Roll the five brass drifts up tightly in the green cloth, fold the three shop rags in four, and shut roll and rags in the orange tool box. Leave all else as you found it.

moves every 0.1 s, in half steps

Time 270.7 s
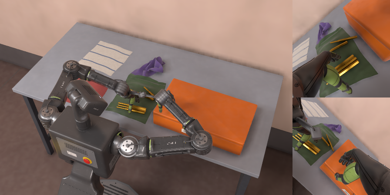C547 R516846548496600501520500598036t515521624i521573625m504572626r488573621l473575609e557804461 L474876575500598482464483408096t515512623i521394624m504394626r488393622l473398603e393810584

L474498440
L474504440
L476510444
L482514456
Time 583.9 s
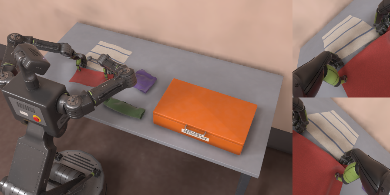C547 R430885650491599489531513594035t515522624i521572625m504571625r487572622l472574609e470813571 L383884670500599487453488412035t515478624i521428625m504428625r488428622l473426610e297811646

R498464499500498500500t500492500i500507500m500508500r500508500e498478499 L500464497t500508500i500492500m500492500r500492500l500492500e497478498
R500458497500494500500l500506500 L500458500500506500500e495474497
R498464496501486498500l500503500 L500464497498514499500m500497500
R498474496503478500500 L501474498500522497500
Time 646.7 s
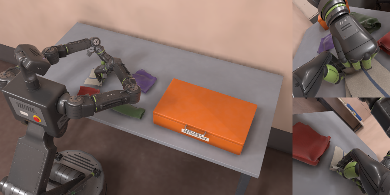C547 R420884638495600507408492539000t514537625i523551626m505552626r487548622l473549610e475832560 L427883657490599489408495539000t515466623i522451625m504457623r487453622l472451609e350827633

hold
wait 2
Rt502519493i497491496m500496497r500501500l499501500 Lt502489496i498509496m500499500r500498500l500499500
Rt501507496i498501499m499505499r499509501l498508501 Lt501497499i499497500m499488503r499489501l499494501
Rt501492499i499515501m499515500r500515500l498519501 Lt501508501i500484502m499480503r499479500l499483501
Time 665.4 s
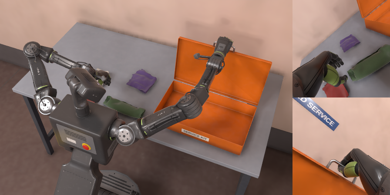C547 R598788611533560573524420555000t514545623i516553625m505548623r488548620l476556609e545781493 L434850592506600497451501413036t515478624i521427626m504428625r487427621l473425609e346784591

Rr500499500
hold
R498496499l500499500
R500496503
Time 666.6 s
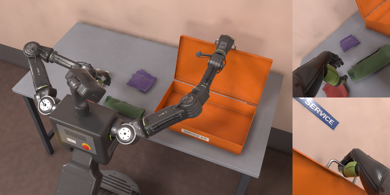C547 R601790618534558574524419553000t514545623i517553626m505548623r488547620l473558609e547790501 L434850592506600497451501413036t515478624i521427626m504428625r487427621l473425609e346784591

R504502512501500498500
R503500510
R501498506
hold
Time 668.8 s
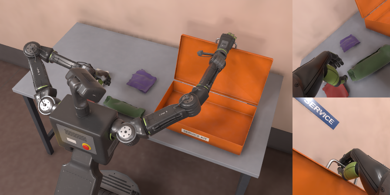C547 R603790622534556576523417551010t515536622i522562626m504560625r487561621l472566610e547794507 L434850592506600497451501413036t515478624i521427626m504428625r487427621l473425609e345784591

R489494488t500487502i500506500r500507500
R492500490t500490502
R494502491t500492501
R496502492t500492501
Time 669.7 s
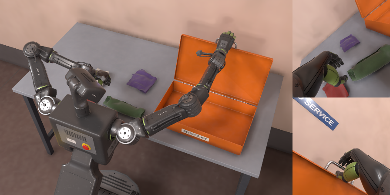C547 R602788619534557575523418552025t515528624i521567625m504568626r487568621l472570610e547791503 L434850592506600497451501413036t515478624i521427626m504428625r487427621l473425609e346784591

R496502495t500491501
R494492488
R489480478t500491501
R481468465
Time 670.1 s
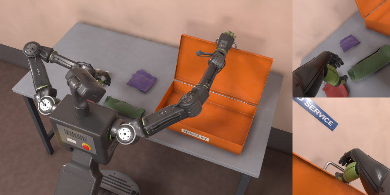C547 R601787617534557575523418552029t515523625i521567625m504568626r487568621l472570610e546788501 L434850592506600497451501413036t515478624i521427626m504428625r487427621l473425609e346784591

R475460456499500502500t500496500
R470466452t500504499
R470480452496498502500t500506499
R470492452490498503500t500506499
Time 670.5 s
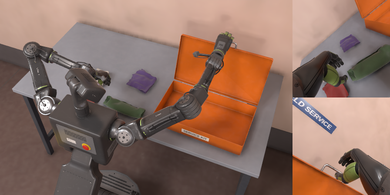C547 R595780606533559574524419554029t515524625i521567625m504568626r487568621l472570610e543777490 L434849592506600497451501413036t515478624i521427626m504428625r487427621l473425609e346784591

R467498453487498505500
R463502452487498505500
R460506452487498505500
R457512453487498505500
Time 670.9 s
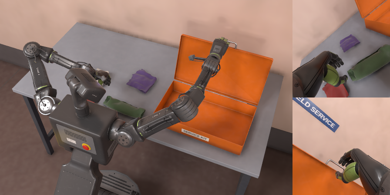C547 R588782595530567568527426561027t515526624i521567625m504568626r487568621l472570610e538768480 L434849592506600497451501413036t515478624i521427626m504428625r487427621l473425609e346784591

R456518455487498505500
R460524460488498506500
R465524466491498506500
R471522475492498504500
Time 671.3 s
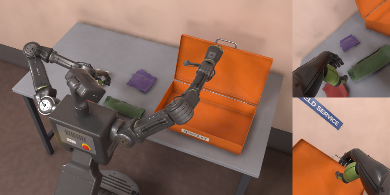C547 R581788587527573563529431567027t515526624i521567625m504568626r487568621l472570610e532763471 L434849592506600497451501413036t515478624i521427626m504428625r487427621l473425609e346784591

R478516482
R488508489497500500500
R493502495497500500500
hold
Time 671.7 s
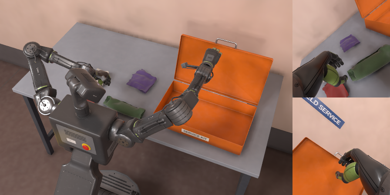C547 R579790585526574562529433568027t515526624i521567625m504568626r487568621l472570610e530762469 L434849592506600497451501413036t515478624i521427626m504428625r487427621l473425609e346784591

hold
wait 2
R497494498
R495494497
hold
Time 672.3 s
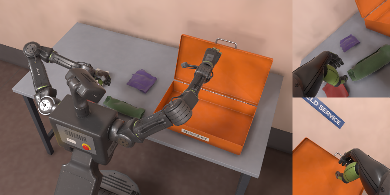C547 R578790584526574562529433568027t515526624i521567625m504568626r487568621l472570610e530761469 L434849592506600497451501413036t515478624i521427626m504428625r487427621l473425609e346784591

hold
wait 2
R499498494
R502502487500502503500
R504508476500502507500
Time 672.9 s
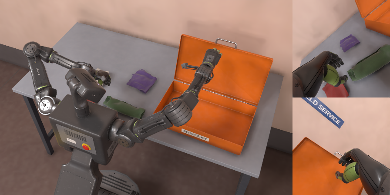C547 R579791583525575561531434568027t515526624i521567625m504568626r487568621l472570610e530762468 L434850592506600497451501413036t515478624i521427626m504428625r487427621l473425609e346784591

R507514469499502512500
R510518461500504514500
R511524456499504519500
R506534453499504522500
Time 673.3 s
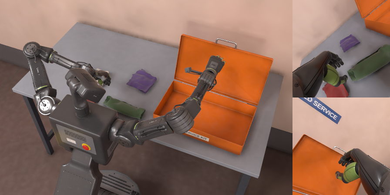C547 R581795575519577561539438568027t515526624i521567625m504568626r487568621l472570610e532765462 L434849592506600497451501413036t515478624i521427626m504428625r487427621l473425609e346784591

R503542451500504524500e516540453
R498548450499502529500
R492558453499500533500
R482564460497500535500e517556458
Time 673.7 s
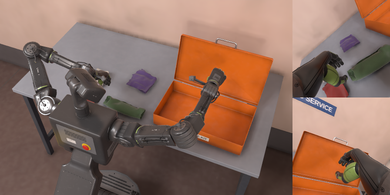C547 R580808563500580560555449567027t515526624i521567625m504568626r487568621l472570610e535775451 L434849591506600497451501413036t515478624i521427626m504428625r487427621l473425609e346784591

R469570468496498537500e519564462
R456574479495494538500e522572469
R443576491494490540500e525580478
R430574502494488540500e526580491
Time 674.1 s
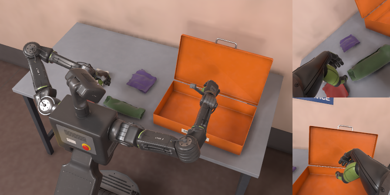C547 R570824559474578557563469571027t515526624i521567625m504568626r487568621l472570610e540791444 L434849591506600497451501413036t515478624i521427626m504428625r487427621l473425609e345784591

R415572513492484539500e528584502
R402564524490480535500e528580515
R390556531487478532500e529578528
R383546535484476526500e530570538
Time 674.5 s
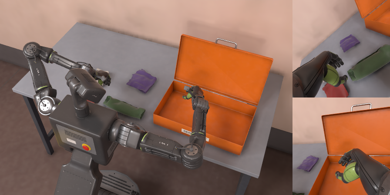C547 R547838564447572545558491581027t515526624i521567625m504568626r487568621l472570610e546808447 L434849591506600497451501413036t515478624i521427626m504428625r487427621l473425609e345784591

R377536536483474520500e528562554
R373528535482472515500e528558561
R372522529481472509500e524544573 Le500498500
R375512525482472502500e522528577
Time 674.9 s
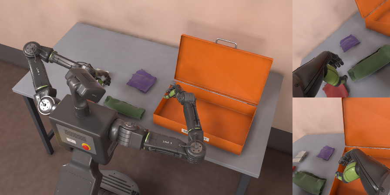C547 R521845570433570525541507591027t515526624i521567625m504568626r487568621l472570610e551820459 L434850592506600497451501413036t515478624i521427626m504428625r487427621l473425609e346784591

R371508519480472493500e520514590
R383504513482476485500e514500591
R401502506485480480500e508488586
R413502502487484476500e505478584
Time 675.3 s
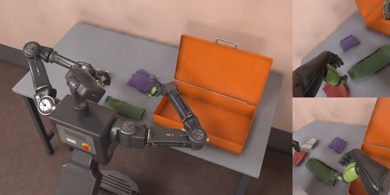C547 R497847572439579503526516595027t515526624i521567625m504568626r487568621l472570610e554820478 L434849592506600497451501413036t515478624i521427626m504428625r487427621l473425609e346784591

R428500498490488473500e499470578
R439500496492490470500e495462573 Le500498500
R450498494496492468500e490454566
R463498494497496466500e487452560
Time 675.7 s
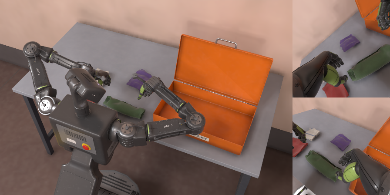C547 R486848571459591495524516596027t515526624i521567625m504568626r487568621l472570610e553813494 L434850592506600497451501413036t515478624i521427626m504428625r487427621l473425609e346784591

R472494495500498468500e482448553
R481494496502500470500e483450545
R488494496504502471500e485454536
R492492497506502475500e482456529
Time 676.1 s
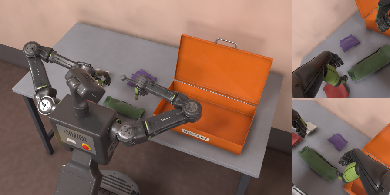C547 R483847571480598497527509596027t515526624i521567625m504568626r487568621l472570610e550802504 L433850592506600497451501413036t515478624i521427626m504428625r487427621l473425609e346784591

R495492497506502477500e484462523
R498492496505502482500e485468518
R500492497503502485500e487474515
R498494499502500490500e490480510
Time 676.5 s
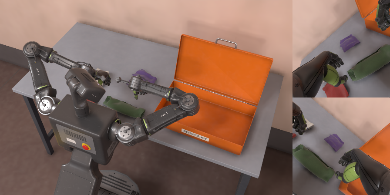C547 R483846571493600500529502596027t515526624i521567625m504568626r487568621l472570610e546795508 L433850592506600497451501413036t515478624i521427626m504428625r487427621l473425609e346784591

R498496499503500492500
hold
hold
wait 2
R501498498
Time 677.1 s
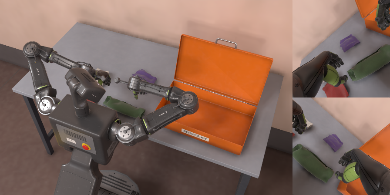C547 R483846571495600501529500596027t515526624i521567625m504568626r487568621l472570610e545793509 L433850592506600497451501413036t515478624i521427626m504428625r487427621l473425609e346784591

R502498497
hold
hold
hold
B502505500
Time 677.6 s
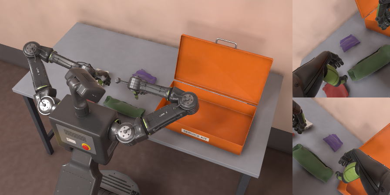C547 R484846571495600501529500596027t515526624i521567625m504568626r487568621l472570610e546793509 L433850592506600497451501413036t515478624i521427626m504428625r487427621l473425609e346784591

B507516501
B513530501
B518542501
B520549502
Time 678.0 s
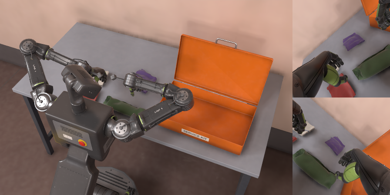C547 R478846577494600502529500596027t515526624i521567625m504568626r487568621l472570610e537793519 L428849598506600498451501413036t515478624i521427626m504428625r487427621l473425609e336784600

B521550502
B519544501
B514534501
B508520501
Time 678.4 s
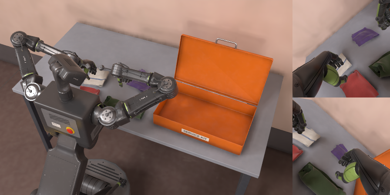C547 R459846596495600501528501596027t515526624i521567625m504568626r487568621l472570610e523793533 L409850617507600497451500413036t515478624i521427626m504428625r487427621l473425609e322783614

hold
hold
hold
hold
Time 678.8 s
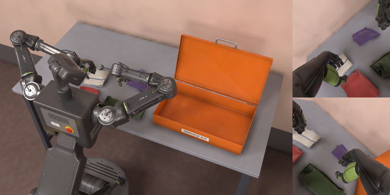C547 R460845595495600502528500596027t515526624i521567625m504568626r487568621l472570610e522793534 L409849616506600498451501413036t515478624i521427626m504428625r487427621l473425609e321783615

hold
hold
hold
hold
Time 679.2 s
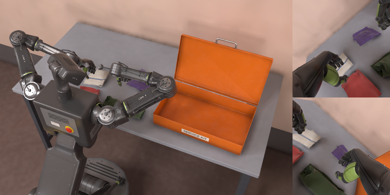C547 R459846597495600501528500596027t515526624i521567625m504568626r487568621l472570610e521793535 L408850617506600497451501413036t515478624i521427626m504428625r487427621l473425609e321784615

hold
hold
R506504512500502500500t500492500i500508500m500508499r500508500l500508500 L500502510t500503500i500497500m500497500r500497500l500497500
R515508528500506500500 L503508524500498500500
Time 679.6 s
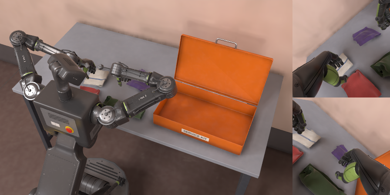C547 R459846596495600501528500596027t515526624i521567625m504568626r487568621l472570610e521794535 L409850617506600497451501413036t515478624i521427626m504427625r487427621l473425609e321784616

R525514547500508500500m500506500 L506512536500496500500t500503500
R532520559500510500500 L508516545500494500500
R536522564501512498500 L507518549
R536520564501512498500e492512526 L507516549502496501500
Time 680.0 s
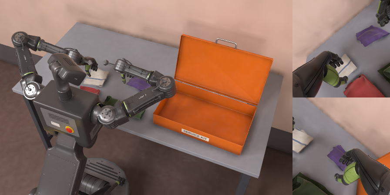C547 R466850609495600501536501593042t515518624i521575625m504575625r487576621l472577610e521797539 L410853627506600497454500411042t515482624i521424626m504425625r487424621l473422609e322787618

R534520563501510498500e490508525 L507514549502494501500
R534520563501510498500e488508528 L508516547500494500500
R535520561501512498500 L508516547500494500500
R536520564501512498500 L509516550e516506509
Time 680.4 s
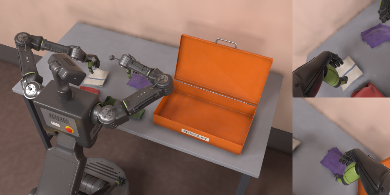C547 R474855623496600501543501590042t515518624i521575625m504575625r487576621l472578610e518799545 L412857638506600497458500409042t515482624i521424626m504425625r487424621l473422609e324790620

R536520564502512501500 L509516550502496501500
R534520563502512501500 L509516550502494501500
R534520563501512498500 L508516547500494500500
R534520563501512498500 L508514547501494498500
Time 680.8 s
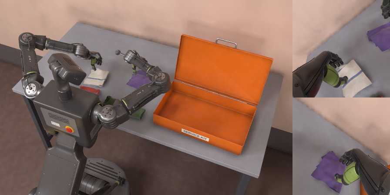C547 R482860638496600501551501586042t515518624i521575625m504575625r487576621l472578610e514803553 L414861650505600497461499408042t515482624i521424626m504425625r487424621l473422609e328792622

R530518555501510498500 L506512543
R527514546501508498500e479506527 L506510536502496501500
R519508533503506500500 L504508525
R513504524503504500500 L503504517
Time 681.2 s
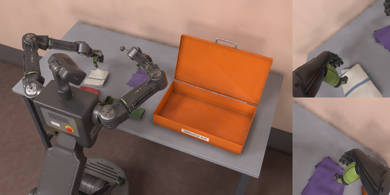C547 R488864648497600502556500583042t515518624i521575625m504575625r487576621l472578610e510805559 L415864658504600498464499407042t515482624i521424626m504425625r487424621l473422609e331795623

L501500508
R502498501
hold
hold
R498498499
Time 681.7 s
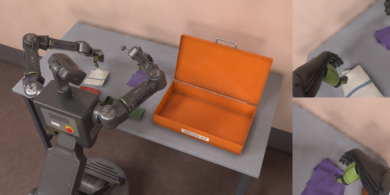C547 R489864650497600502557500582042t515518624i521575625m504575625r487576621l472578610e509806560 L416864659505600498464500407042t515482624i521424626m504425625r487424621l473422609e331795624

hold
L501498498
hold
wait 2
R503504502499502502500t500505500i500496500m500495500r500495500l500496500
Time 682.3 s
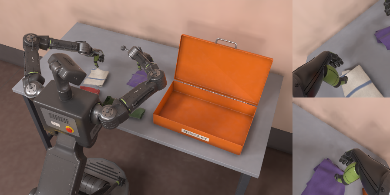C547 R489865650497600502557500582042t515518624i521575625m504575625r487576621l472578610e509806560 L416864659505600498464500407042t515482624i521424626m504425625r487424621l473422609e331795624

R508510506
R512518511496504502500t500505500i500496500l500496500
R512524514495504504500t500504500r500498500 L501498498
R512526514495504504500t501513498i500494499m500497499 Le506492499
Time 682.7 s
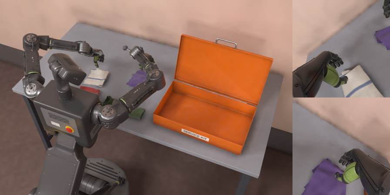C547 R491869653495600499559504581032t515524624i521571625m504571625r487571621l472573610e507809562 L416864659505600498464500407042t515482624i521424626m504425625r487424621l473422609e332795624

R512526511495504504500t500503500i500498500m500498500
R510528510495504504500t499497500i501500500m501500500
R509528509495504504500t499493501m500501500
R507530505496504502500m500501500
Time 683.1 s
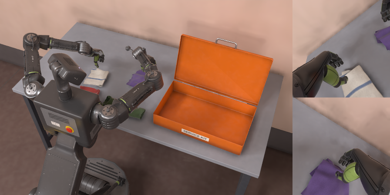C547 R493875655492600495561509579029t515525624i521569625m504569625r487571621l472573610e505813565 L416865659505600498464500407042t515482624i521424626m504425625r487424621l473422609e332794624

R505530503498504503500
R503532502
R502530501
R501526498
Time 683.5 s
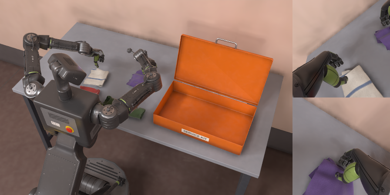C547 R494882656490599494562511577031t515524624i522570625m504570625r487571621l472573610e503817567 L416865659505600498464500407042t515482624i521424626m504425625r487424621l473422609e332794624

R501522498
R501516498
R498512499
R498504499
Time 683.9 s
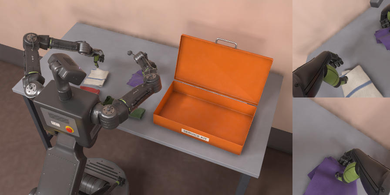C547 R494886656491599494563510577031t515524624i522570625m504569625r487571621l473573610e503819567 L416864659505600498464500407042t515482624i521424626m504425625r487424621l473422609e332794623

R500502497
Ri499500500
Ri499500501m500501501
Rt500505500i499497501m500496501r500496500l500496500
Ri500496500
Ri500494500m500495500r500496500l500495500
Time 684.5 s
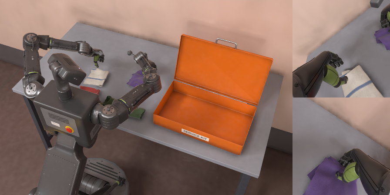C547 R494886656491599495562510577025t515527624i521568626m504566625r487568621l473570610e503819567 L416864659505600498464500407042t515482624i521424626m504425625r487424621l473422609e332794624

Rt500504500i500493500m500495500r500496500l500495500
Rt500504500m500495500r500496500l500494500 L500498497
R498502496t500504500i500494500m500495500r500496500l500494500
Rt500505500i500493500m500495500r500496500l500494500
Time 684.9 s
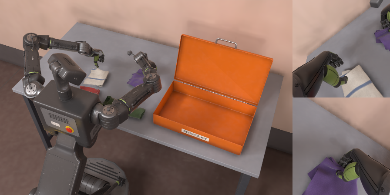C547 R494886656491599495562510577017t515530625i521562626m504562625r487564621l472564610e503819567 L416865659505600498464500407042t515482624i521424626m504425625r487424621l473422609e332794624

Rt500505500i500493500m500494500r500496500l500494500
Rt500506499i500492499m500494499r500496500l500494500
R500502497t500506500i500492499m500494500r500496500l500494500
Rt500507500i500493499m500494500r500496500l500494500
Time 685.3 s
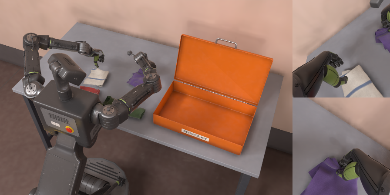C547 R494887656490599494562510577006t515533625i521554626m504555626r487558621l472556610e503819567 L416865659505600498464500407042t515482624i521424626m504425625r487424621l473422609e332794624

Ri500493498m500494499r500495500l500494500
Rt500502499m500493499r500495500l500495499
Rt501510497i500495498m500497498r500491500
Rt501519494i499491497m501495497
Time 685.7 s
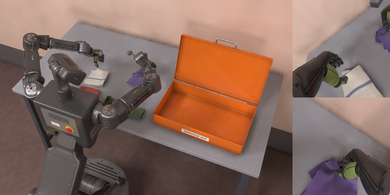C547 R494886656490599494562511577003t515533626i521550625m503551626r487552622l472549609e503819567 L416865659505600498464500407042t515482624i521424626m504425625r487424621l473422609e332794624

Rt502526491i499488495m501494496
Rt502526491i498487495
hold
hold
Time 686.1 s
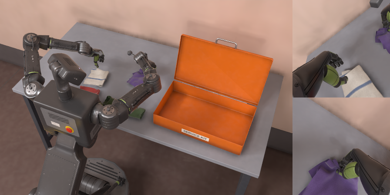C547 R494886656490599494562511577001t515536625i520550626m504552626r487547622l472549609e503819567 L416865659505600498464500407042t515482624i521424626m504425625r487424621l473422609e332794624

R500502497
hold
hold
hold
R500502497
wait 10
R498496496e497490505
R499490494e500488500
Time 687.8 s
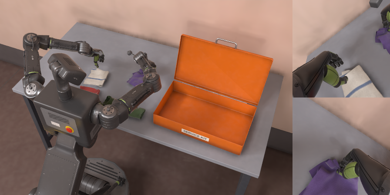C547 R494886656490599494562511577001t514536625i520550626m504552626r487547622l472549609e503819567 L416865659505600498464500407042t515482624i521424626m504425625r487424621l473422609e332794624

R497482493
R497474493
R495470494
R497470493
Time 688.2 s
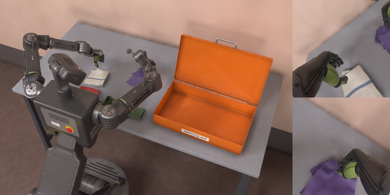C547 R493881655490599494562510577001t514536625i520550626m504552626r487547622l472549609e504816566 L416865659505600498464500407042t515482624i521424626m504425625r487424621l473422609e332794623

R497474493
R497478493
R498484496
R498488496
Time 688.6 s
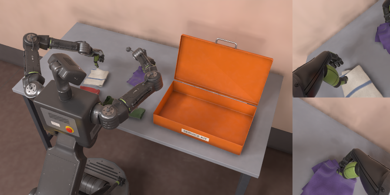C547 R493878655490599494563510577001t514536625i520550626m504552626r487547622l472549609e505814565 L416865659505600498464500407042t515482624i521424626m504425625r487424621l473422609e332794623

R500492497
R500496497
hold
hold
R496490492
